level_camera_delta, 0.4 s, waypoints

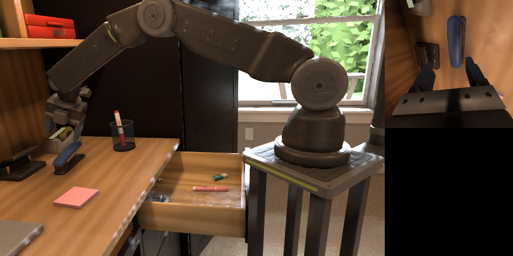R -392 233 771, -37 90 25, 93 36 7, 66. Camera 486, -1 29 96, 100 4 0

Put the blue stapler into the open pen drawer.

R480507472493514492500
